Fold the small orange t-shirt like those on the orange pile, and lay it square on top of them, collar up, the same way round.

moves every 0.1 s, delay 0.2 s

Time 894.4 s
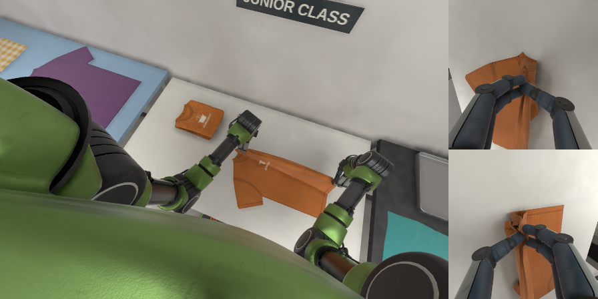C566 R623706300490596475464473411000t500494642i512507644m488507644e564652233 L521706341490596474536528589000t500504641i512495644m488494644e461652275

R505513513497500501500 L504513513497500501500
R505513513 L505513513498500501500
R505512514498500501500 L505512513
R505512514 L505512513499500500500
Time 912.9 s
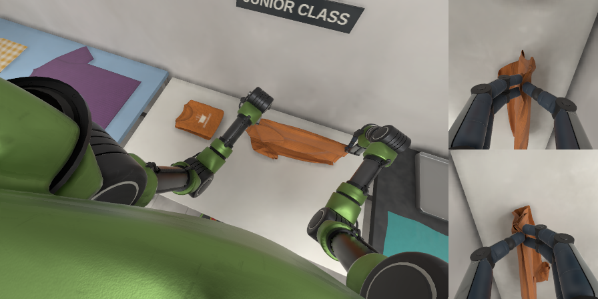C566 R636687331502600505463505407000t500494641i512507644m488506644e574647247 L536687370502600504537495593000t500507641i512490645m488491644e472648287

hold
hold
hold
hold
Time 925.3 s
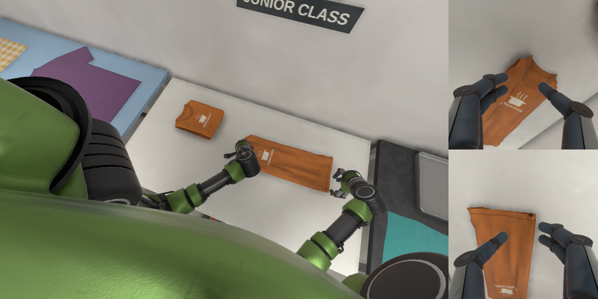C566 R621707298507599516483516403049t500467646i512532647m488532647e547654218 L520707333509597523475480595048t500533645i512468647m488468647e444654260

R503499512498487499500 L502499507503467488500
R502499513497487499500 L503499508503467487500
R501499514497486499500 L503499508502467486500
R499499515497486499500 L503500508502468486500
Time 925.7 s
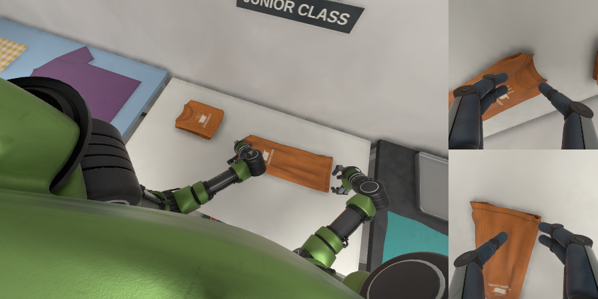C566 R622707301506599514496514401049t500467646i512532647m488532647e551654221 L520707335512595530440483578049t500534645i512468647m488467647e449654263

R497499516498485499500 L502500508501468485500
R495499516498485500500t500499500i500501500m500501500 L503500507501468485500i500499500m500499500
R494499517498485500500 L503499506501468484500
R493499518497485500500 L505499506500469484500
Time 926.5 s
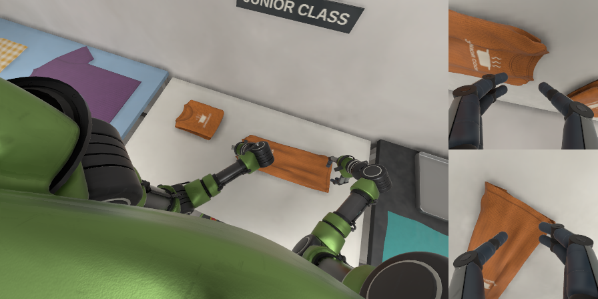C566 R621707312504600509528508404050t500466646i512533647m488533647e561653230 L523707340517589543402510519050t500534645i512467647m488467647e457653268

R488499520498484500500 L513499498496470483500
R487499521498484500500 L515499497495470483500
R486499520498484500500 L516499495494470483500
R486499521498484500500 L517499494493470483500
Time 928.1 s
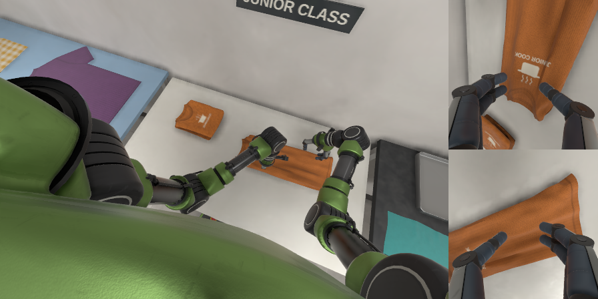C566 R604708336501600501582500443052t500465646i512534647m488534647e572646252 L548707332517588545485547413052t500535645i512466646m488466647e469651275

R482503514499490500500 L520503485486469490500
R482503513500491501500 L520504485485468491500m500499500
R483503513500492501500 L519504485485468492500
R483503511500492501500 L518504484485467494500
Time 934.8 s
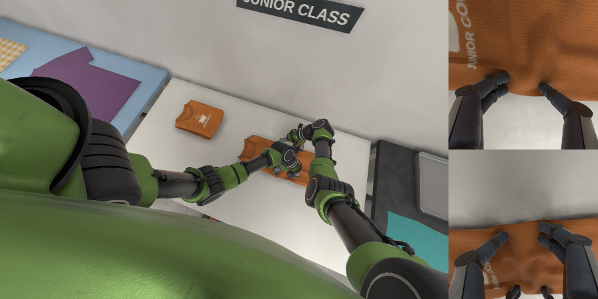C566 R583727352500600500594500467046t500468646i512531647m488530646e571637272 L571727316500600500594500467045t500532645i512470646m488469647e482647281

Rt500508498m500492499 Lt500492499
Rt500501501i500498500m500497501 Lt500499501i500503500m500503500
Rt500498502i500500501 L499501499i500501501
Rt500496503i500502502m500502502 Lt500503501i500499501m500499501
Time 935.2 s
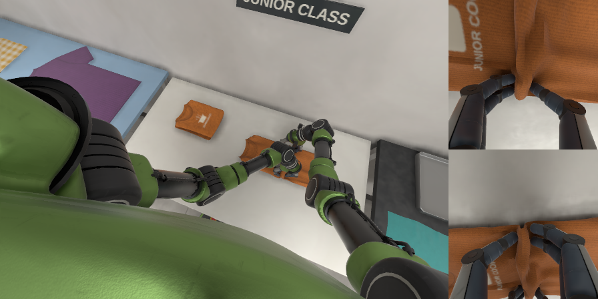C566 R584728350500600499594500467018t500483642i512519644m488518644e572637271 L571727314500600500594500467021t500518642i512480644m488479645e482646280

Rt500493503i500505502m500506502 Lt500506502i500496502m500496502
Rt500491503i500507502m500508502 Lt500508502i500494502m500495502
Rt500491502m500508502 Lt500508502i500494502m500495501
Rt500492502i500506501m500508502 Lt500507502i500494502m500495501
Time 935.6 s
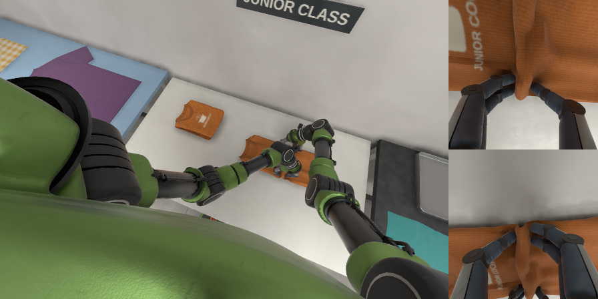C566 R583728352500600500594500467023t500480644i512521646m488519645e571637272 L571727316500600500594500467025t500521644i512479645m488478646e482647281

R499503498t500493501m500507501 Li500494502
Rt500494501i500504500 Lt500504501i500494502m500496501
Rt500499500i500499500m500501501 Lt500499500i500498501m500499500
Rt500507499i500494499m500495500 Lt500493498i500504499m500505499
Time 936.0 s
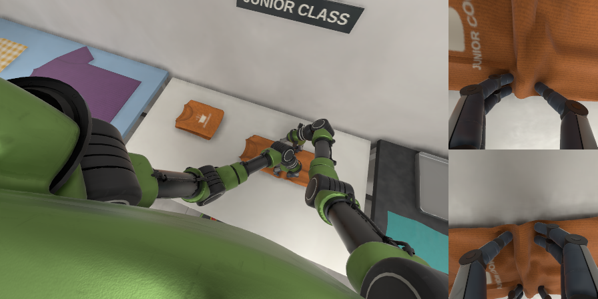C566 R583727352500600500594500467035t500474645i512526647m488525646e572637272 L571727316500600500594500467035t500527646i512476646m488475646e482647281

Rt500514496i500489497m500490498 Lt500488496i500508498m500509498
Rt500521493i500484496m500485496 Lt500485495i500511497m500512497
Rt500518493i500486496m500486496 Lt500484495i500513497m500513497
Rt500510497i500491498m500491498 L499502499
Rt500502501i500497500m500496500 Lt500496500i500505500m500505500
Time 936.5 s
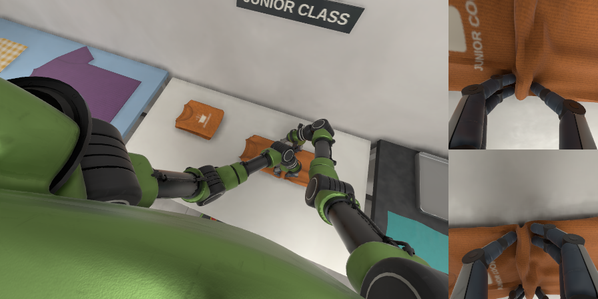C566 R583728352500600499594500467016t500485642i512518644m488518644e572637272 L571728316500600500594500467019t500518643i512482644m488481645e482647281

Rt500500502i500499501m500498501 Lt500499501m500502500
Rt500491505i500505503m500507503 Lt500501502i500502501m500501501
Rt500490504i500505503m500505503
Rt500493504m500504503 Lm500500501
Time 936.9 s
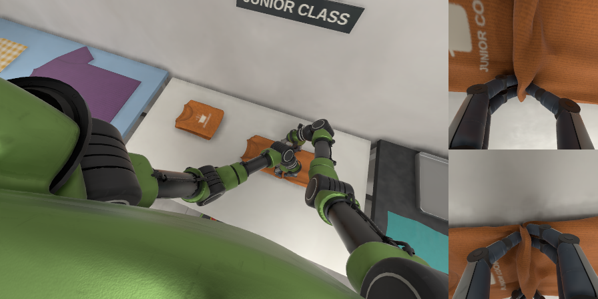C566 R584728350500600500594500467007t500490642i512513644m488513644e572637271 L571728314500600500594500467007t500511642i512487644m488487644e482646280

Rt500499501i500500501m500501501 Lt500495498i500505499m500504499
Rt500506498i500495498m500497499
Rt500510496i500492497m500493498 Lt500496499
Rt500507498i500494498m500495499 Lt500497500i500503500m500502500
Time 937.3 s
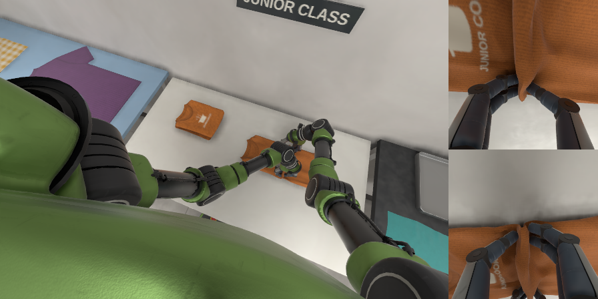C566 R583727352500600500594500467015t500484645i512516647m488516646e572637272 L571728316500600500594500467008t500512643i512487645m488487645e482647281

Rt500503500i500498500m500498500 Lt500498500
R499502498t500504499i500496499m500496499 Lt500494498i500506499m500505499
Rt500509497i500493498m500493498 Lt500490496i500510497m500509497
Rt500513494i500489496m500490496 Lt500485493i500513495m500512495
Rt500517491i500486494m500486494 Lt500481490i500517493m500516493
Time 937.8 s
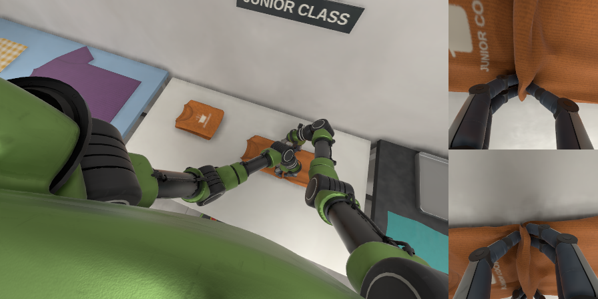C566 R583728352500600500594500467006t500490643i512512645m488513645e572637272 L571728316500600500594500467005t500511643i512488645m488489645e482647281

Rt500521488i500482492m500482493 Lt500478487i500519491m500518491
Rt500523486i500480491m500480492 Lt500477487i500520491m500518491
Rt500523486
Rm500481491
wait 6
R498501498 L498501499
R498500499 L498500499
R497498499 L497498500
R497495499 L496495500
R495492500 L495492500
R494489500 L494489501
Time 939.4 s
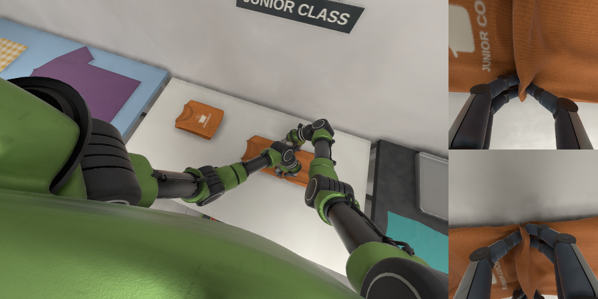C566 R584727350500600500594500467003t500491643i512511645m488511644e572637270 L571727314500600500594500467003t500510642i512489645m488490644e482646280

R493486501 L493487501
R492483502 L492484502
R490482503 L490482503
R488480504 L488480504
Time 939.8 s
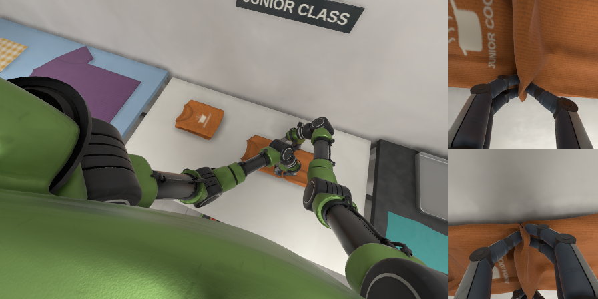C566 R582724350500600500594500467003t500491643i512511645m488511644e570638268 L569724314500600500594500467003t500510642i512489645m488490644e480647279

R486479505501500500500 L486479505501500500500
R485478506 L484478506
R483478507 L483478506
R482478507 L481478507502500500500
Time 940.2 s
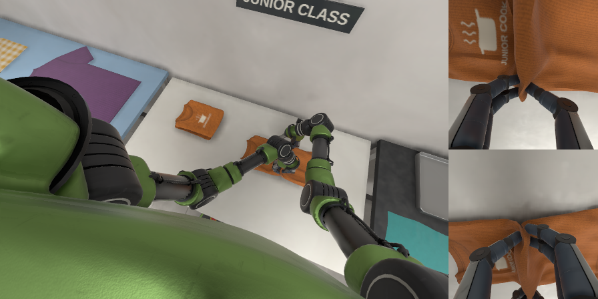C566 R579718352500600500594500467003t500491643i512511645m488511644e568640267 L566718316500600500594500467003t500510642i512489645m488490644e476649278

R482478507501501500500 L481478507502501499500
R482478508 L480479507502501499500
R481478508 L481479507502501499500
R481478508501501499500 L480479507
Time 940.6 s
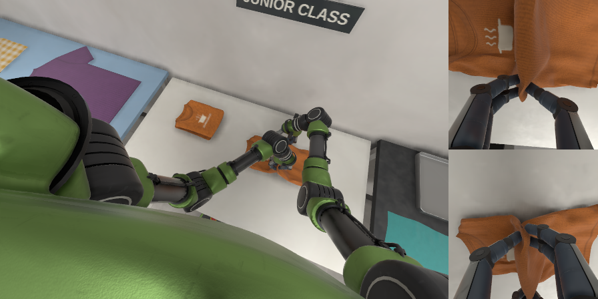C566 R573711354500600501594500466003t500491643i512511645m488511644e566641266 L560711318501600502594500466003t500510642i512489645m488490644e471650276

R481479508 L481479508502501500500
R481479508 L480479508502500500500
R481479508501500500500 L481479508502500500500
R481478508502500500500 L481479508502500499500
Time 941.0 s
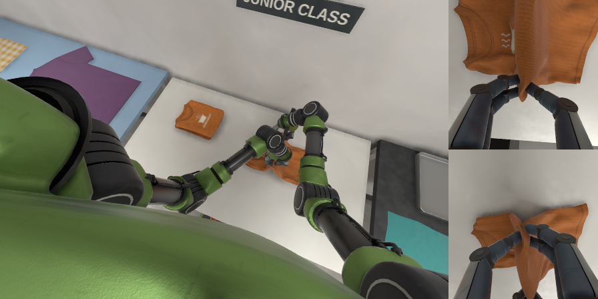C566 R568704357501600502594500465003t500491643i512511645m488511644e564641266 L554704321502600504594500465003t500510642i512489645m488490644e467651274

R482478508 L481479508502501499500
R482478507 L481479508502501500500
R482478508501501500500 L481478508502501500500
R482478507 L481478508502500500500
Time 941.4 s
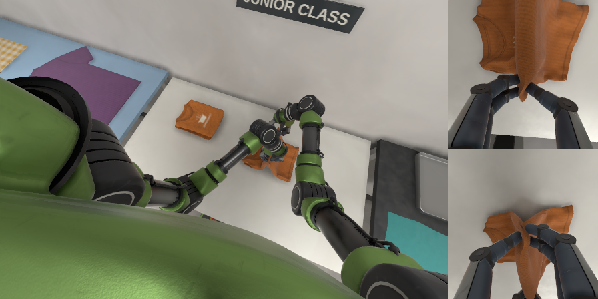C566 R562698360501600503594500465003t500491643i512511645m488511644e562641267 L548698324503600506594499465003t500510642i512489645m488490644e464652273

R481478508501500501500 L481478507502500500500
R481479507502500501500 L481479508503500500500
R481479508 L481479508
R481479508 L481479508503500501500
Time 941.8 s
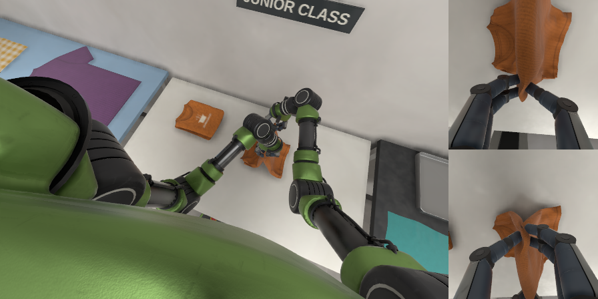C566 R556691363501600504594501465003t500491643i512510645m488511644e560640269 L542691327503600508594500465003t500510642i512489645m488490644e461653272

R481479508 L481479508
R481480508501501501500 L481480508502501501500
R481481508502501501500 L480481509502501500500
R481482508 L479482508502501500500
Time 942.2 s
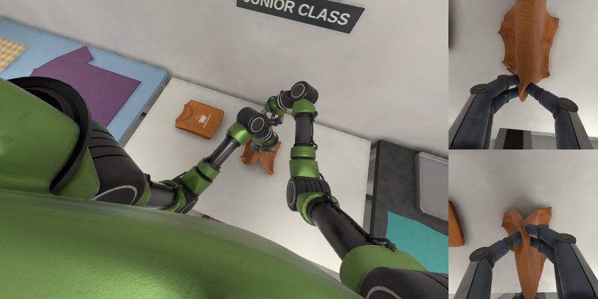C566 R550684366501600505594501465003t500491643i512510645m488511644e558639271 L537684330503599511594501465003t500510642i512489645m488490644e460653271

R480482509 L479483509503500501500
R479483509502500501500 L479484509
R479484509 L478485509503500501500
R478485509 L478485509
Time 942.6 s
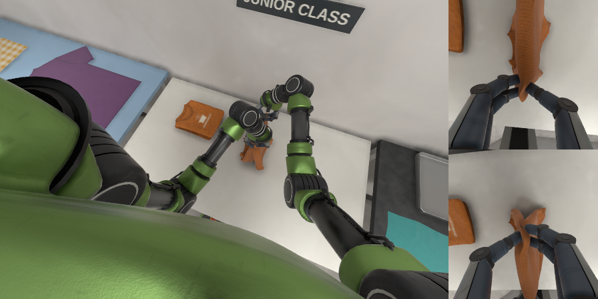C566 R544679369500600507593503464003t500491643i512510645m488511644e556638273 L530678333503599513593502464003t500510642i512489645m488490644e458653271

R478485509502500501500 L478485509502500501500m500518492
R478485510 L477486510502500501500
R477486509502501501500 L477486510503500501500t500477487
R477487510i500481491 L477487510
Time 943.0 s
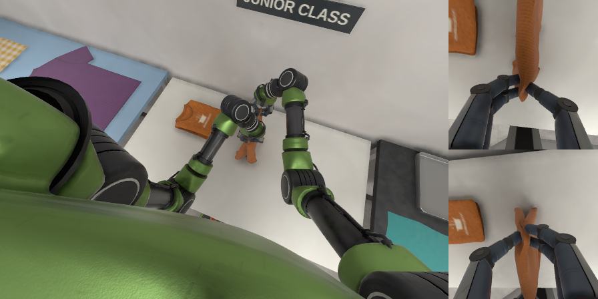C566 R537674372499600509593504464003t500491643i512510645m488511644e553636276 L523674336502599516593504464003t500510642i512489645m488491644e457653271

R477488509502501501500 L477488509502501501500
R478488509 L478489509502500501500
R481490508501500502500 L480490508502500501500
R482491507501500502500 L482491508502500501500i500520490
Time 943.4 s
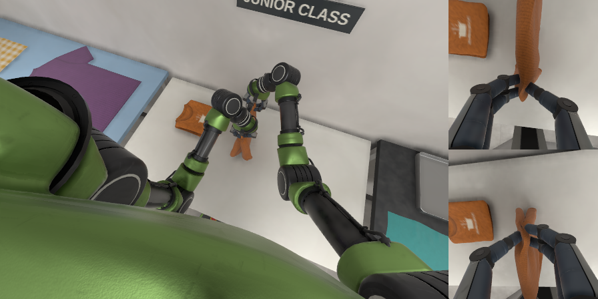C566 R530670376498599510593505463003t500491643i512510645m488511644e551633279 L516670340501598518593505464003t500510642i512489645m488491644e456653271

R485493506 L484493507
R487494505501500501500 L486494505502500501500
R489494504 L489495504
R491495503 L491496503
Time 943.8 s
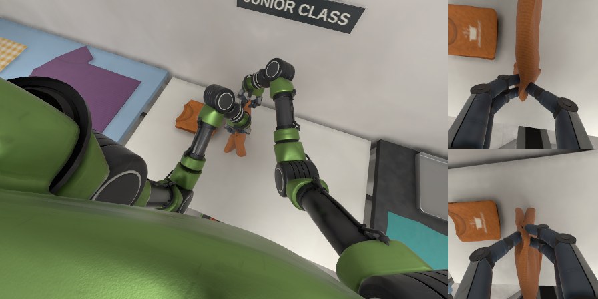C566 R524668379497599511593507463003t500491643i512510645m488511644e549631281 L510667343501598520593506464003t500510642i512489645m488491644e456653272

R494496502501500500500 L494497502
R496498501 L496497501
hold
hold
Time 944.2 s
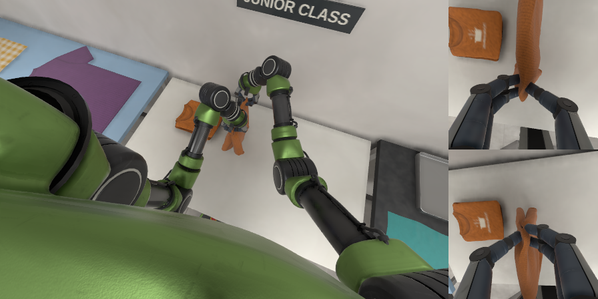C566 R522666380497599512593508464003t500491643i512510645m488511644e547630282 L507666344500598521593507464003t500510642i512489645m488491644e456653272

hold
hold
hold
R501499498 L501499498
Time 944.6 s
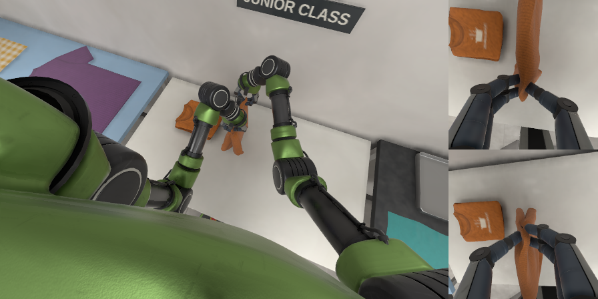C566 R521666380497599512593508464003t500491643i512510645m488511644e547630282 L507666344500598521593507464003t500510642i512489645m488491644e456653272

R502499498
hold
L501499498
R501499498
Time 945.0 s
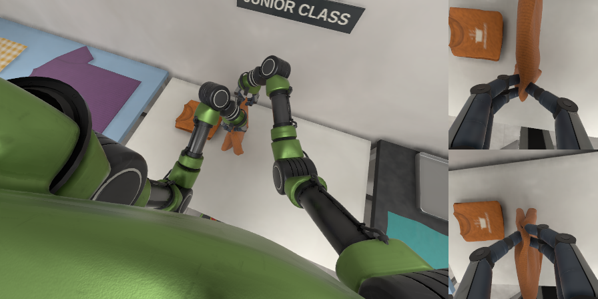C566 R521666380497599512593508464003t500491643i512510645m488511644e547630282 L507666344500598521593507464003t500510642i512489645m488491644e456653272

hold
hold
hold
hold
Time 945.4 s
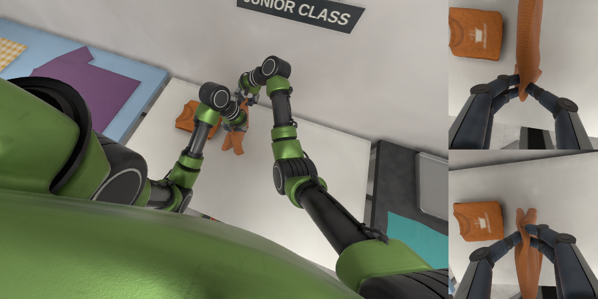C566 R522666380497599512593508464003t500491643i512510645m488511644e547630282 L507666344500598521593507464003t500510642i512489645m488491644e456653272

hold
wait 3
R500495499e500495501 L500496499e500496501
R500488499e500488501 L500489499e500489501
R500479499e500480501 L501480499e501480501
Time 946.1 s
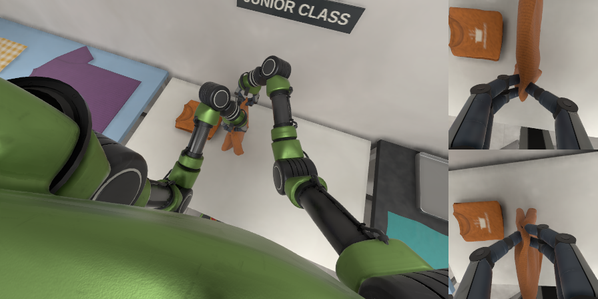C566 R522666380497599512593508464003t500491643i512510645m488511644e547630282 L507666344500598521593507464003t500510642i512489645m488491644e456653272

R500473498e500474501 L501473498e501475501
R500473498e501472501 L501473498e500473501
R500479498e501478501 L500479498e500478500
hold
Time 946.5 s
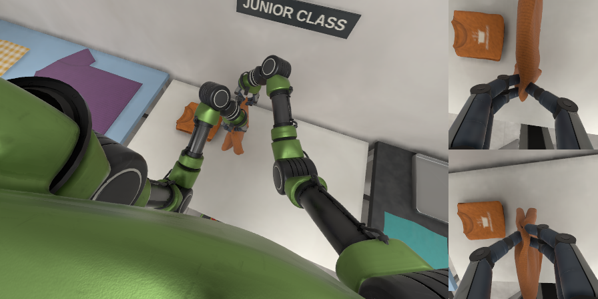C566 R518662383496599512593508465003t500491643i512510645m488511644e546628286 L504662347500598521594507466003t500510642i512489645m488491644e455651274

hold
R501498499
hold
hold
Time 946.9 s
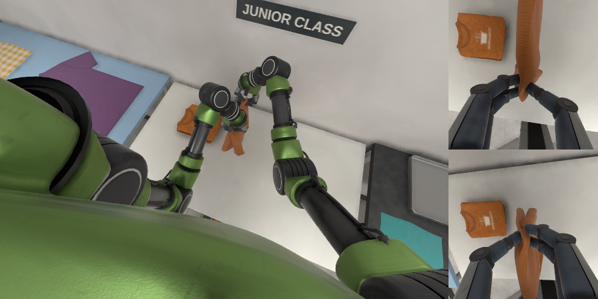C565 R524662386497599512593508464003t500491643i512510645m488511644e550625288 L510662350500598521593507465003t500510642i512489645m488491644e459648278

hold
hold
hold
B500502500
B501509500
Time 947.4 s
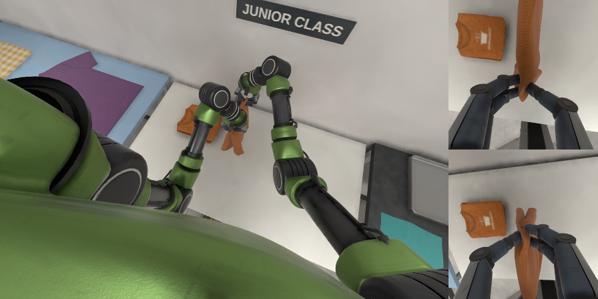C565 R525662386497599512593508464003t500491643i512510645m488511644e550625288 L510661350500598521593507465003t500510642i512489645m488491644e459648278

B503519500
Lm500518491 B505529500
B506538500
B507547500
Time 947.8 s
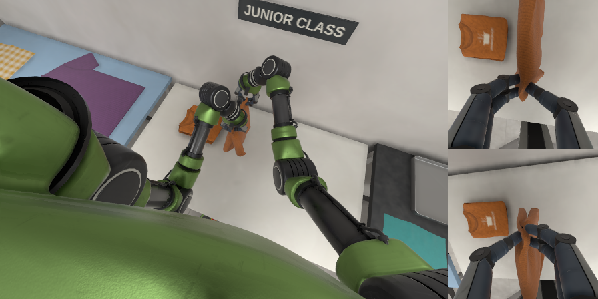C565 R523661387496599512593508464003t500491643i512510645m488511644e548625290 L508661351500598521593508465003t500510642i512489645m488491644e457648279

B508553500
B509558499
B510561499
B510563500
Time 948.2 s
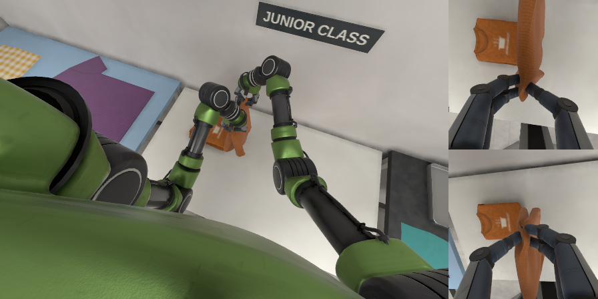C566 R519665388497599512593508463003t500491643i512510645m488511644e547628288 L504665352500598521593508464003t500510642i512489645m488491644e455651278

B510562500
B509561500
B509557500
B508552500
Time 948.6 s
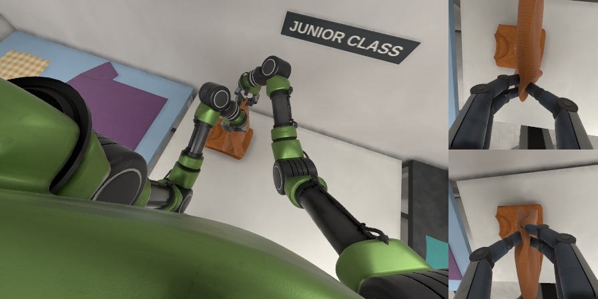C565 R518667390497599512593508464003t500491643i512510645m488511644e546630290 L503666354500598521593507465003t500510642i512489645m488491644e455653280

B507545500
R503499497 B506537500
B504528500
B503518500
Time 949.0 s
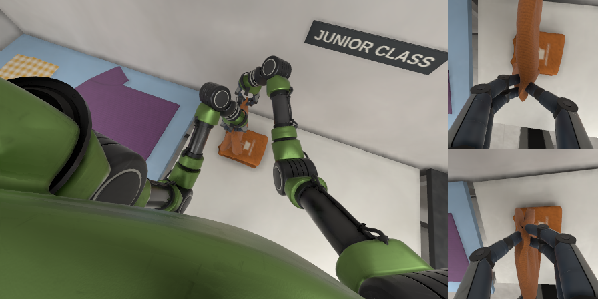C565 R523667386497599512593507463003t500491643i512510645m488511644e551630287 L509667351501598521593507464003t500510642i512489645m488491644e459653277

B501508500
hold
hold
hold
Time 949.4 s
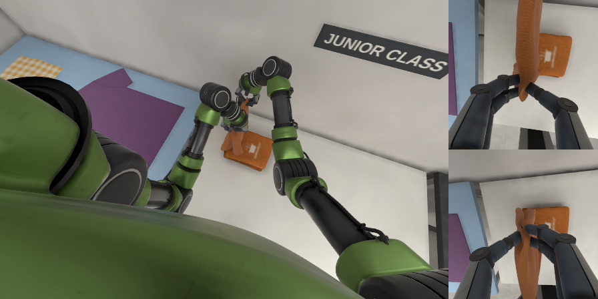C566 R526667383497599512593507465003t500491643i512510645m488511644e553631285 L512667347500598521594507465003t500510642i512489645m488491644e462654274

hold
hold
hold
hold
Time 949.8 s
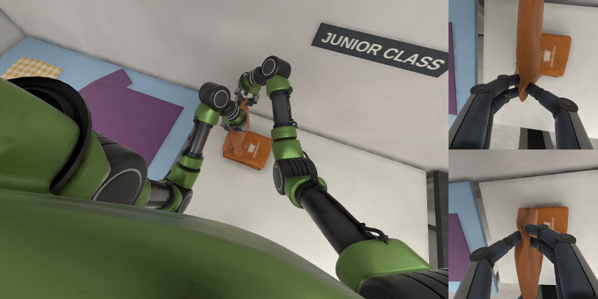C566 R518666384496599512593508465003t500491643i512510645m488511644e545630287 L504666348500598521594508465003t500510642i512489645m488491644e453653276

hold
hold
hold
hold
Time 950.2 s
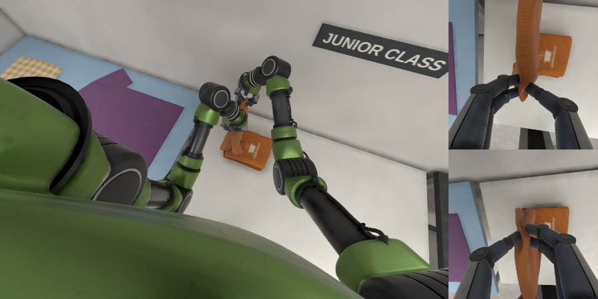C566 R519666386497599512593508464003t500491643i512510645m488511644e546629289 L505666350500598521593507465003t500510642i512489645m488491644e455652277

hold
hold
hold
hold
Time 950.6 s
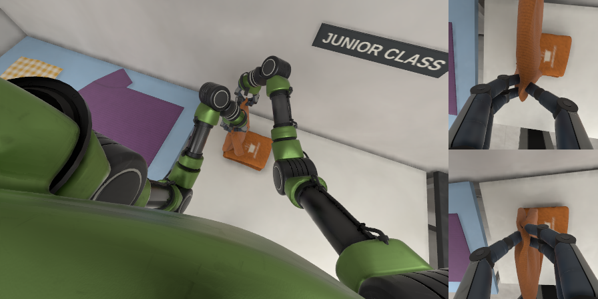C566 R519666384496599512593508465003t500491643i512510645m488511644e545630287 L504666348500598521594507465003t500510642i512489645m488491644e454653275

hold
hold
hold
hold
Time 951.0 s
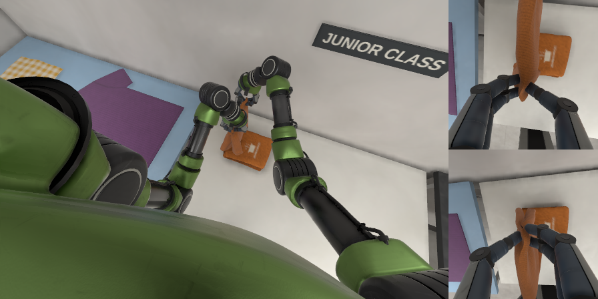C566 R519666384496599512593508465003t500491643i512510645m488511644e545630287 L504666348500598521594507465003t500510642i512489645m488491644e454653275

hold
hold
hold
hold
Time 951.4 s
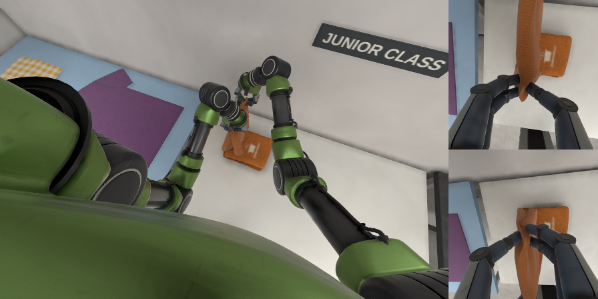C566 R519666384496599512593508465003t500491643i512510645m488511644e545630287 L504666348500598521594507465003t500510642i512489645m488491644e454653275

hold
R499499499 L499499499
R498499499501501501500 L498500499501501501500
R496499500 L496500500502501501500
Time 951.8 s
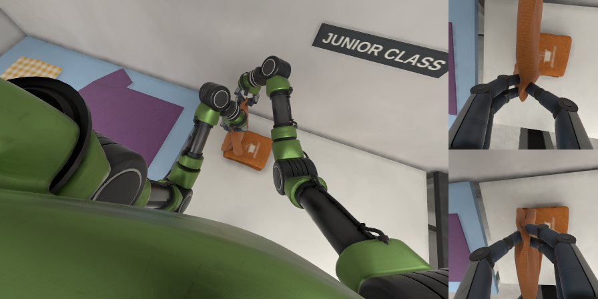C566 R519666384496599512593508465003t500491643i512510645m488511644e545630287 L504666348500598521594507465003t500510642i512489645m488491644e454653275

R495499501502501502500 L494500501
R492499502502500502500 L492499502503500502500
R490499503502500503500 L489499502503499502500
R486499504502499503500 L487499503504499503500
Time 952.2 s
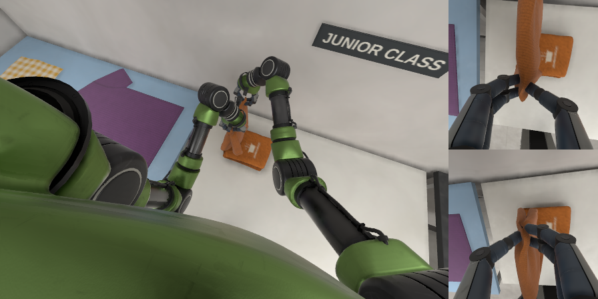C566 R517666385495599513593509464003t500491643i512510645m488511644e545630286 L503666349499597522593509465003t500510642i512489645m488491644e454653275

R484499505503499503500 L484500504504499503500
R481500505503499504500 L482500505505499503500
R479501505503499504500 L480501506505499503500
R478501506504499505500 L479501507505499504500
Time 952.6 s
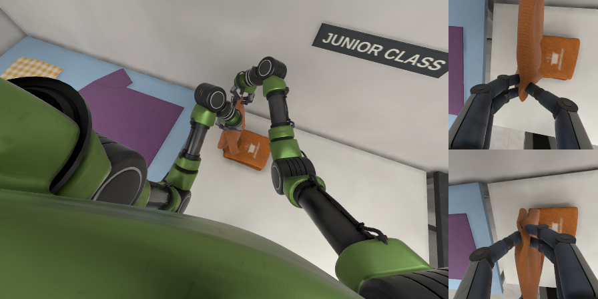C566 R513666386492598515593513465003t500491643i512510645m488511644e544629287 L499666350496596526593513466003t500510642i512489645m488491644e453653274

R478501507504499505500 L478501507504498504500
R478501507504500505500 L478501507503498504500
R478501507504500504500 L478502506503498504500
R478502507504499504500 L478503506503499505500
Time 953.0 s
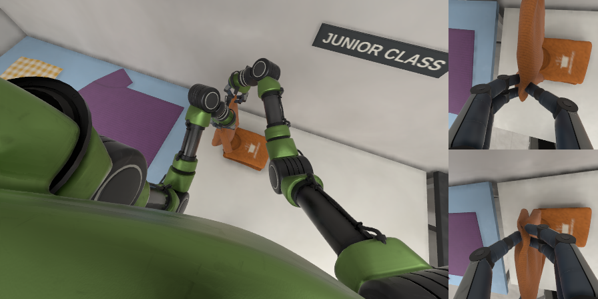C566 R506667389487597519592519466003t500491643i512510645m488511644e542629287 L492667353492595531593518468003t500510642i512489645m488491644e452653272

R478504507504499504500 L477504506502499505500
R478506506504499504500 L478505507502499505500
R479507505503499504500 L479507507502499504500
R482508505503500503500 L482508506502499504500
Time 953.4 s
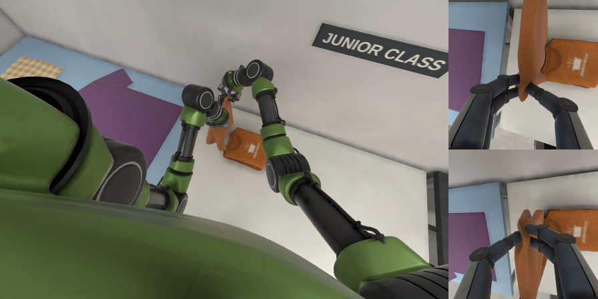C566 R499668392483596522592524468002t500491643i512510645m488511644e540627288 L484668355487594533593523470003t500510642i512489645m488491644e451653270

R485508505502500503500 L484509504501499503500
R488509504 L488510503
R490509502501500502500 L490510502500499502500
R492509501 L493509502
